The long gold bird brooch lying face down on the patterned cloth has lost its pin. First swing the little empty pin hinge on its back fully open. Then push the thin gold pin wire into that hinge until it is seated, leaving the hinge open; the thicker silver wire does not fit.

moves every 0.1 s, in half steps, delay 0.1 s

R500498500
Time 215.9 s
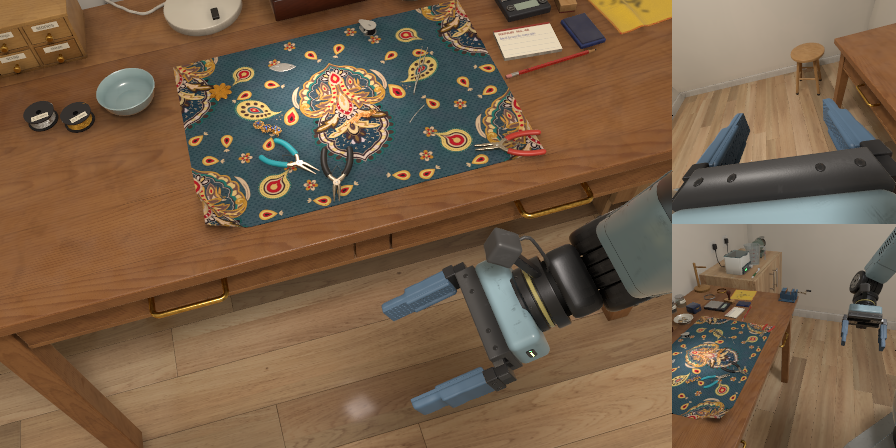C555 R496659321411540479478503598094e538539278

R502502514
R503508536500502500500
R504516565501504498500
R504522588501504498500
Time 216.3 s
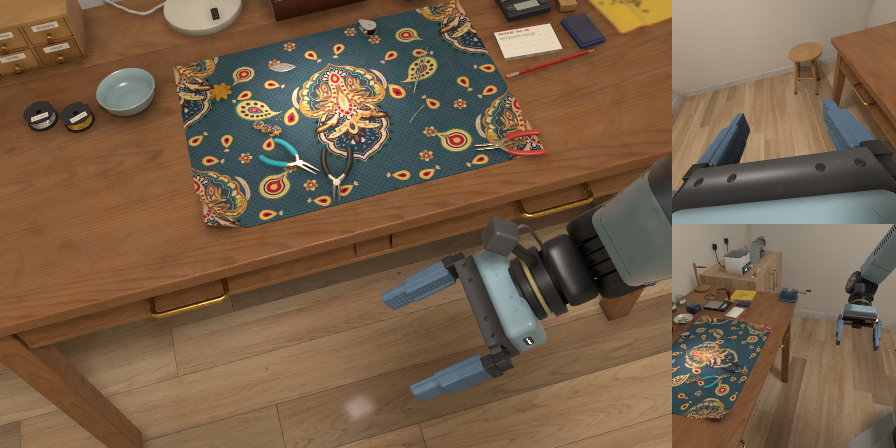C555 R496660326411540480479503598094e538540281

R505526600501506498500
R505526602501506498500
R505526602501506498500
R504528604501506496500
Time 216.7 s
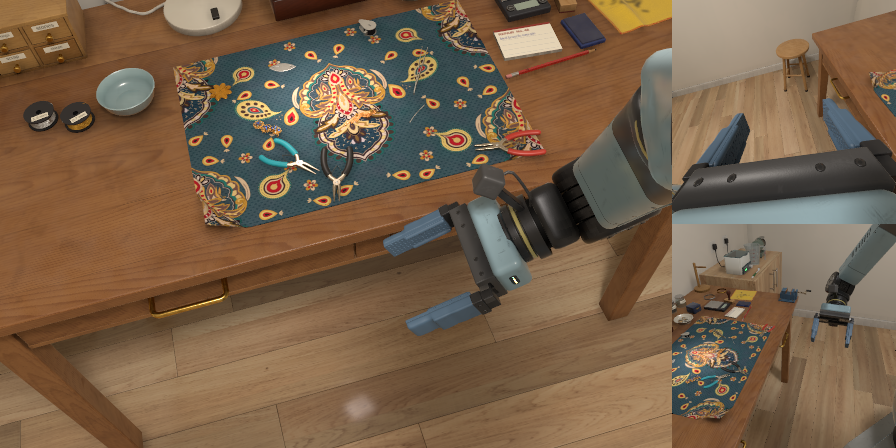C555 R497666347411542483482503598094e537548294

R504526604501506496500
R504524604501506498500
R503526602501508498500
R503526602501508498500
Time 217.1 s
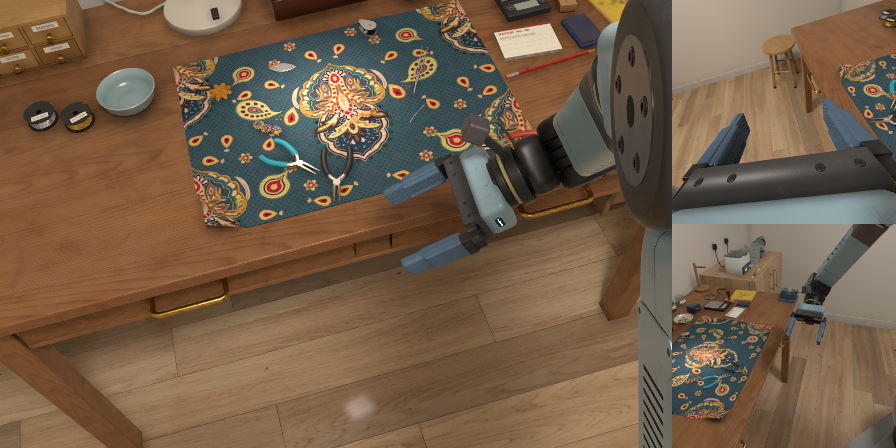C555 R498672370412545486486503599094e536558308

R504524604501506498500
R504522604503506497500
R503522602503506497500
R504520604501506498490
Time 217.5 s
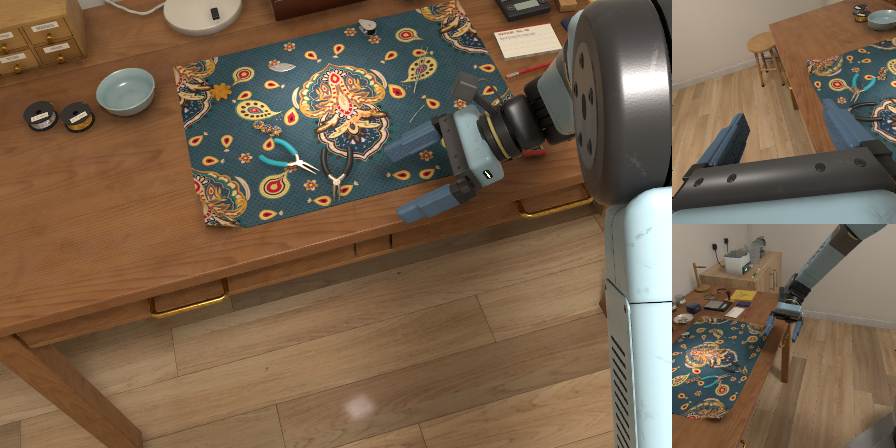C555 R499678392412547490490502599094e536569320

R504518606501508498500
R503514607501508498480
R504512606501506498500
R504512606501506498482
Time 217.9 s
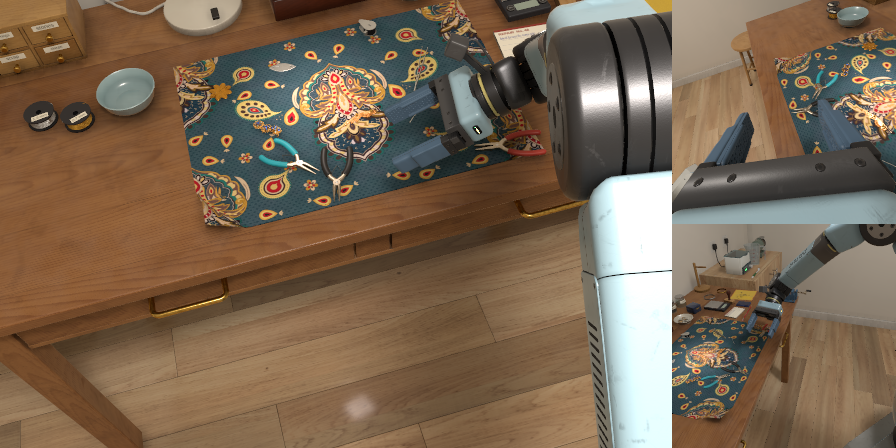C555 R499682414413549494494502600078e536583331

R504514604503508497500
R502522603503508497490
R503528602501506498500
R503532602501506498489
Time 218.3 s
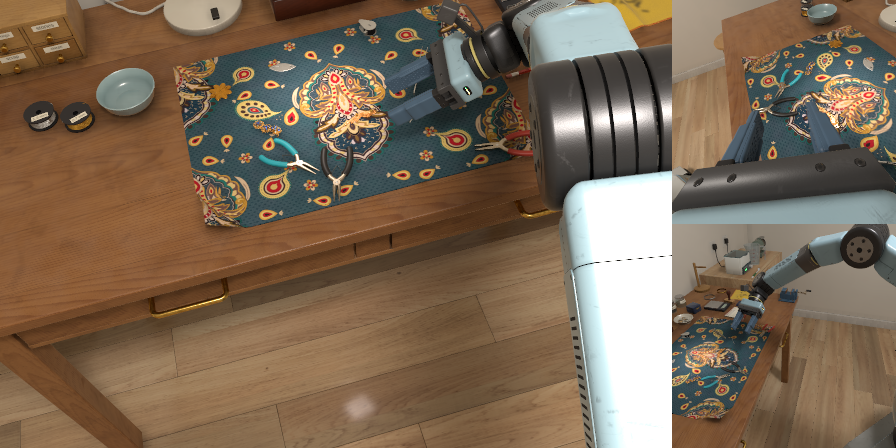C555 R500687436414551498498501600055e537599340

R502534597501506498500
R502536590501506498500
R504532573501506498500
R503526553502506500500
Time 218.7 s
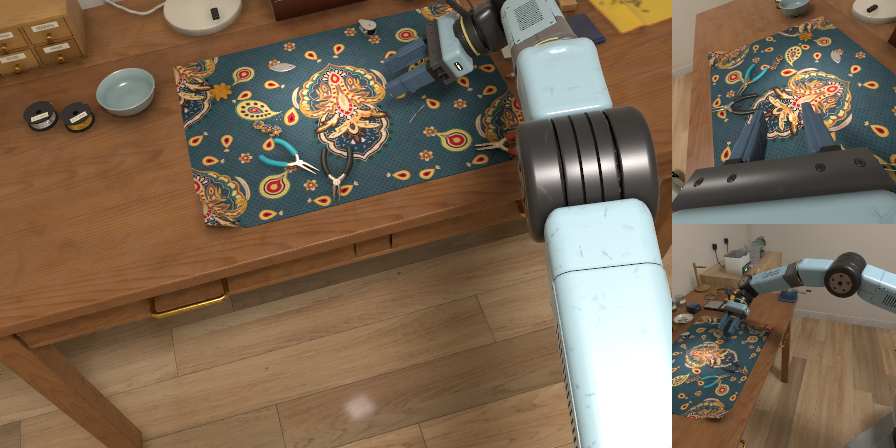C555 R500695456415553501501501600045e540626350

R499514529
R501506512
hold
hold
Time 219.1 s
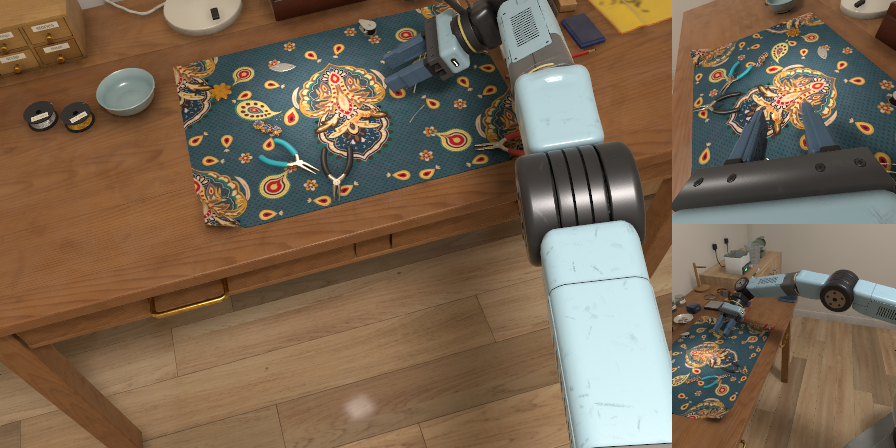C555 R500698462415553503503500600045e542641352

R500496500
hold
R500498498500500500493
R498504499
R493512498500498500489
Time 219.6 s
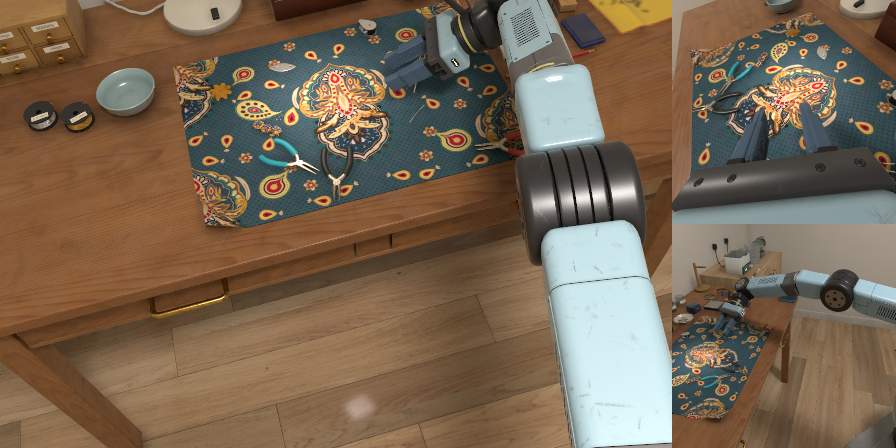C555 R500698462415553503503500600038e542641352

R488526495500496500500
R483536492500494500493
R482542492500494500500
R482538492500496500493
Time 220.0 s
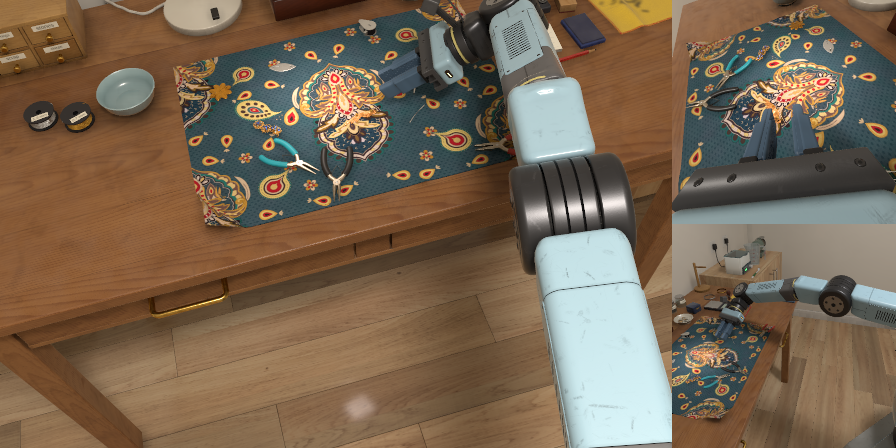C555 R497705461415553500500500600023e541646353

R488528495500496500500
R493514496
R498508499
hold
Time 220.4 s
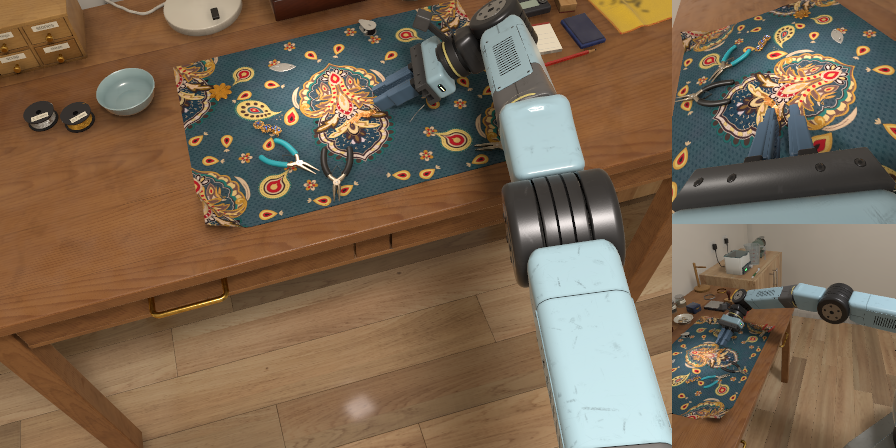C555 R495711460415553498498500600016e541653353

hold
hold
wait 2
R501494498
hold
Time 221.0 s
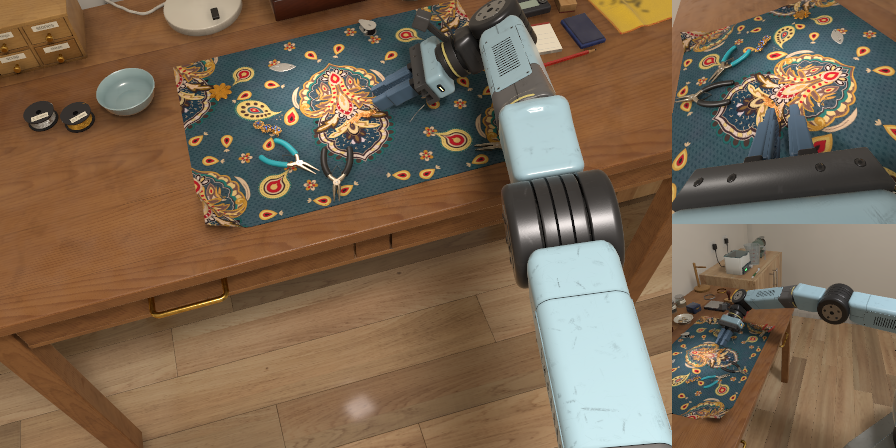C555 R495711460415553498498500600016e540653353

hold
hold
hold
R502500501500500500491
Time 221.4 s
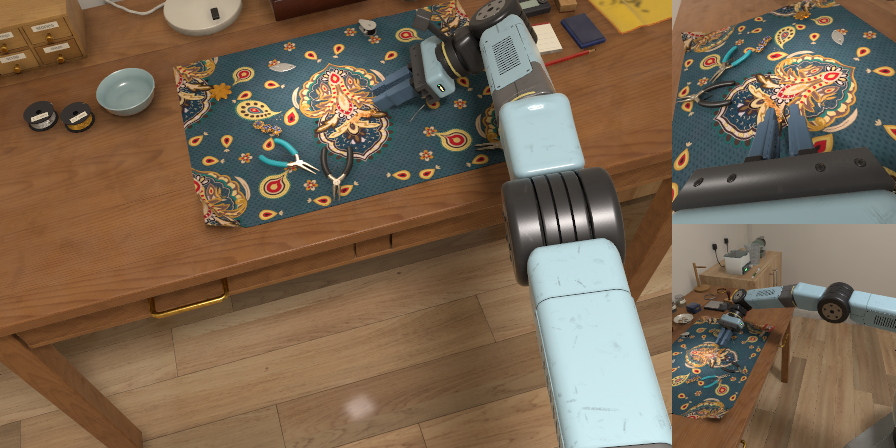C555 R495710460415553498498500600016e540652353

R502504501
R500506500
R496506499
R494504500
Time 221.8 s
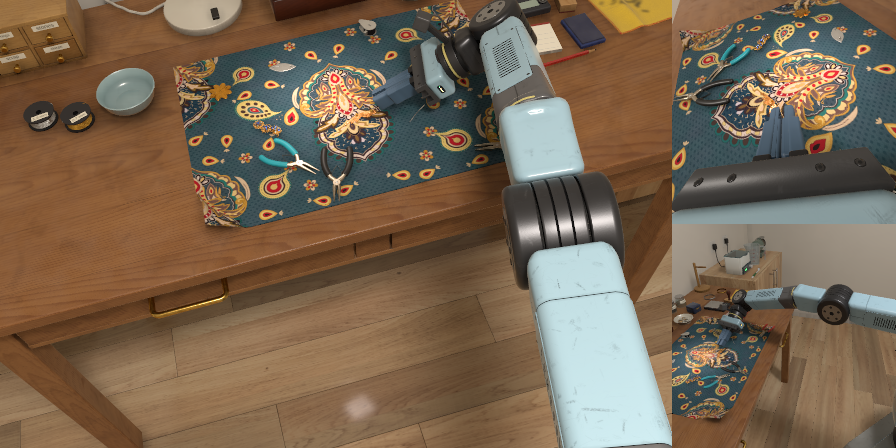C555 R495712460415553498498500600005e541654353

R494502500
R494498500
R494498500
R496496499
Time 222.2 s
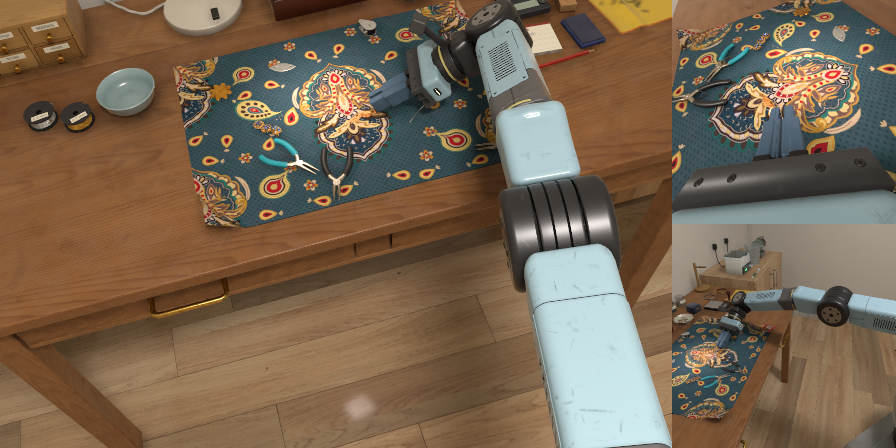C555 R493713460415553498498500600005e540656353

hold
R502496500
R504498499
R504500499
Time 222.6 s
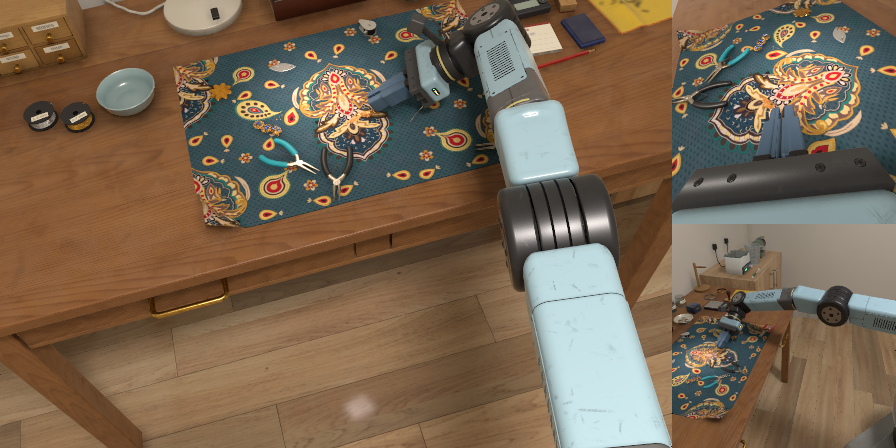C555 R493712460415553498498500600005e540655353

R504502499
R502506500
R502510500
R502510500500500500500
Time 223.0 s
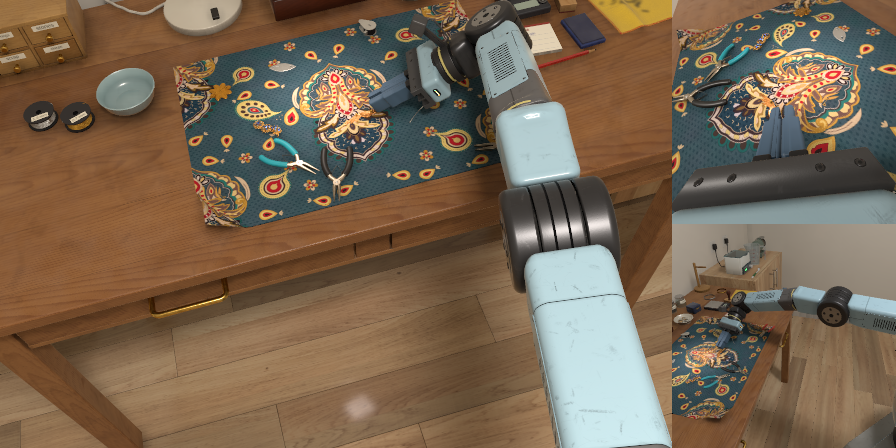C555 R493713460415553498498500600005e540656353

hold
hold
R500510500501500498495
hold
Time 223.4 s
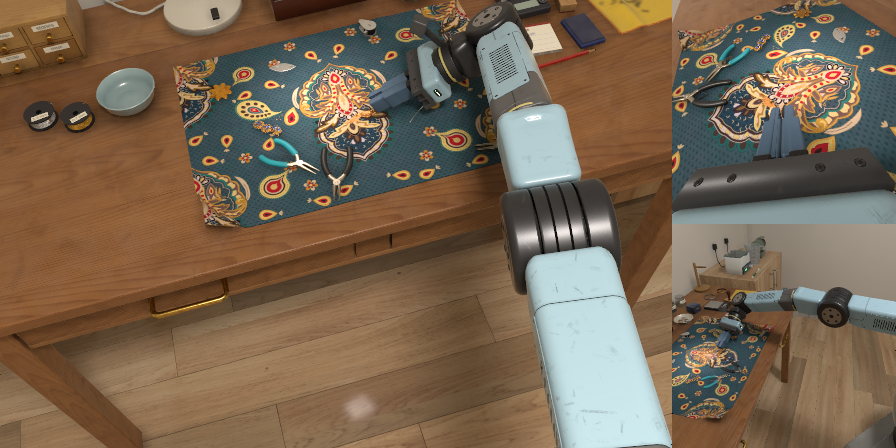C555 R493713460415552498498500600005e540657353

hold
hold
hold
hold
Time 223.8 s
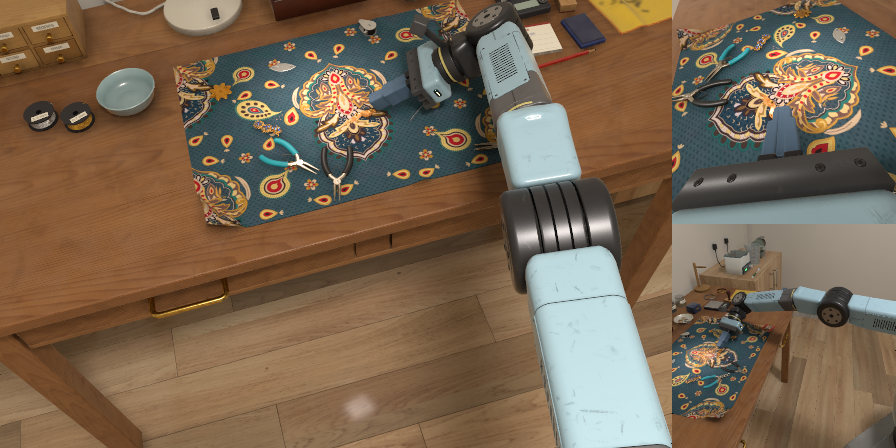C555 R493713460415552498498499600000e540656353

R500508498
R500504498
R500498500
R502488500
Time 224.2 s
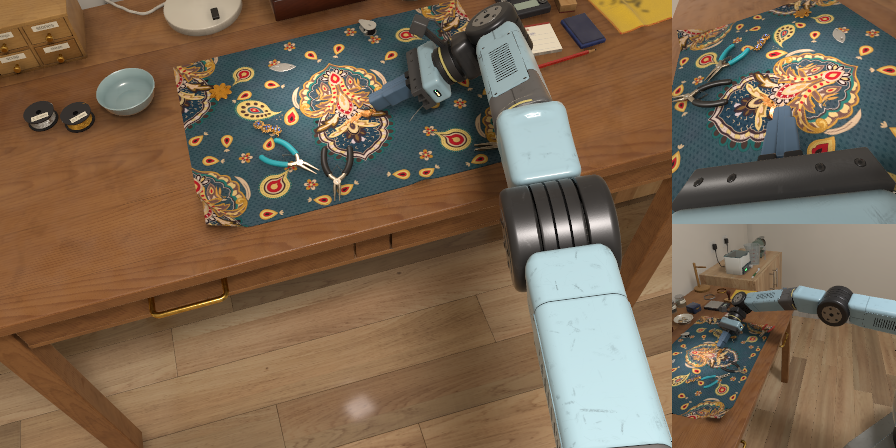C555 R493713460415552498498499600000e540655353

R501482498
R501478498504496499500
R503484497509490496500
R508488498517482494500
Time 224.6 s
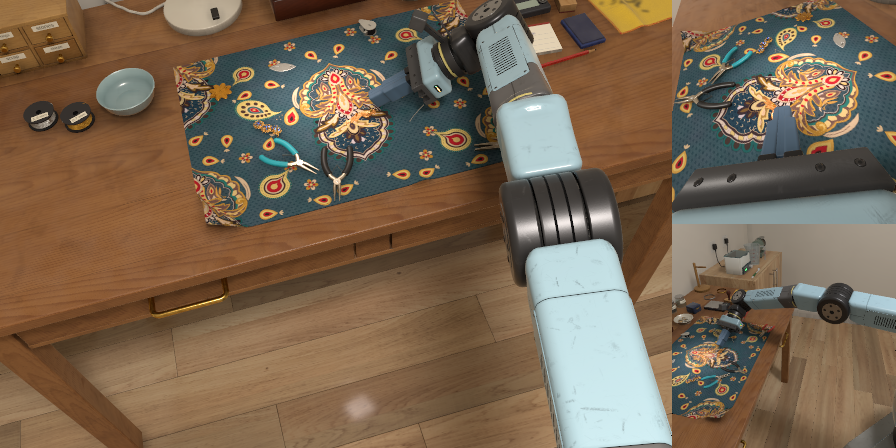C555 R494710460415553498496498600000e540653353

R507492496521478493500
R507496496521478493500
R505490497519480493500e512562497
R507498494513486495500e517572494
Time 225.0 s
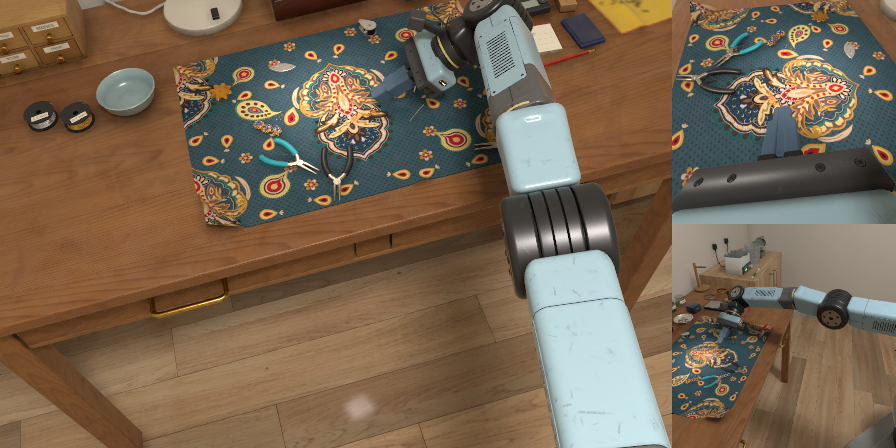C555 R495709459419559493480484597000e541659353

R504496493508490498500
hold
hold
hold
